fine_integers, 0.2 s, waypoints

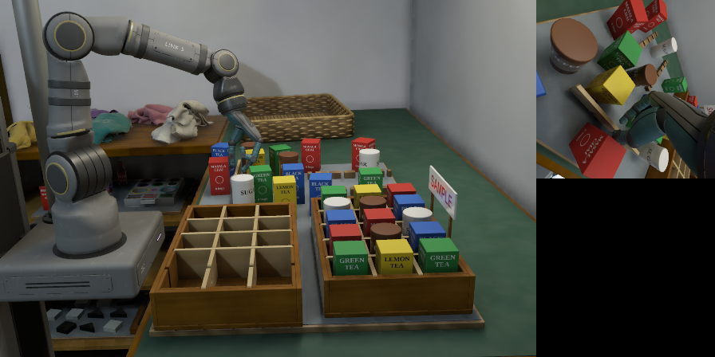R 373 104 73, -36 -27 -89, 93 -12 -35, 7, tips 13 26 104, 13 53 106, 6 37 63. Base. Camera 476 -1046 415, -3 95 -31, 100 2 -4
37282,10442,7310,-21952,-20481,7106,664,1250,2572,10446,1310,5291,10584,558,3701,6310,0,0,0

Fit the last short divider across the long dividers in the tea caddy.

37208,10490,5926,-21960,-20575,7001,679,1253,2573,10447,1302,5304,10586,470,3696,6378,0,7,1
